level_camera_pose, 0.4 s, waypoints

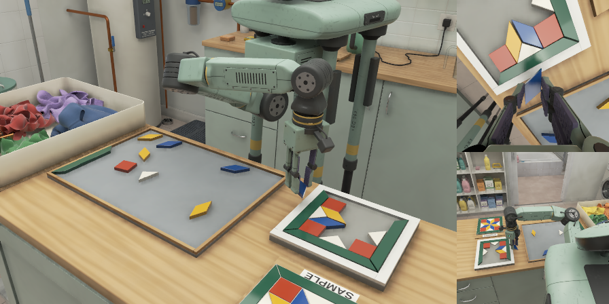R 172 497 823, 0 100 2, -91 0 -41, 30. Base. Camera 576, 1 46 89, 100 -1 0
R543624456500600502409500459030 B500500500

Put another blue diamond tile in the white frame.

R558626432500600501402500479026
